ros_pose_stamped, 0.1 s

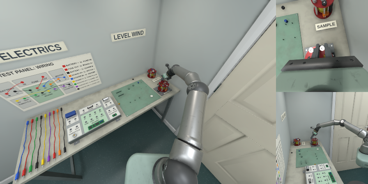R 827 -86 106, 47 27 -84, 50 -87 0, 16. Head 2 45. Camera 12 153 719, 70 3 -71, 4 -100 0
pose: {position: {x: 0.8265, y: -0.0857, z: 0.1062}, orientation: {x: -0.927, y: -0.249, z: -0.271, w: 0.073}}
gripper: {position: 0.0164}
head: {pan: 0.039, tilt: 0.792}

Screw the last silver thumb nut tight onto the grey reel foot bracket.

pose: {position: {x: 0.8268, y: -0.0864, z: 0.1047}, orientation: {x: -0.959, y: -0.047, z: -0.281, w: 0.013}}
gripper: {position: 0.0004}
